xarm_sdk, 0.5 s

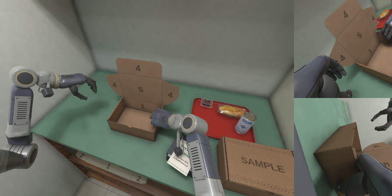R 578 18 855, 52 28 -80, -30 95 14, 12, tips 15 34 125, 21 62 125, 4 59 125, -12 58 122, -28 57 109. L 472 326 1001, 24 -8 -97, -92 31 -25, 36, tips 15 -21 124, 21 -72 126, 4 -72 126, -13 -73 121, -27 -75 109. Base. Camera 216 -168 1411, 60 41 -69, 51 -86 -6
right.set_servo_cartesian([578.1, 17.7, 854.5, 170.1, 35.2, -168.4])
right.set_gripper_position(102)
right.move_thumb(14.8, 34.1, 124.8)
right.move_index(21.0, 61.8, 125.0)
right.move_middle(3.8, 59.5, 124.7)
right.move_ring(-12.1, 58.3, 121.7)
right.move_little(-27.5, 57.3, 109.3)
left.set_servo_cartesian([471.6, 325.6, 1000.8, -165.2, 0.0, -108.5])
left.set_gripper_position(318)
left.move_thumb(15.4, -21.4, 124.3)
left.move_index(20.6, -72.3, 125.7)
left.move_middle(4.0, -72.3, 125.6)
left.move_ring(-12.7, -73.0, 121.4)
left.move_little(-27.4, -75.0, 109.2)
base.move(0.0, 0.0, 0.0)

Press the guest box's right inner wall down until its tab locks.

right.set_servo_cartesian([579.4, 15.6, 851.8, 170.2, 35.2, -167.9])
right.set_gripper_position(0)
right.move_thumb(16.9, 49.7, 119.5)
right.move_index(21.0, 53.3, 123.0)
right.move_middle(3.8, 54.2, 123.8)
right.move_ring(-12.1, 56.3, 120.7)
right.move_little(-27.5, 55.4, 108.9)
left.set_servo_cartesian([471.7, 325.2, 1001.0, -165.2, 0.0, -108.5])
left.set_gripper_position(321)
left.move_thumb(15.3, -21.5, 124.3)
left.move_index(20.6, -72.5, 125.7)
left.move_middle(4.1, -72.3, 125.6)
left.move_ring(-12.6, -72.2, 121.3)
left.move_little(-27.5, -74.3, 109.1)
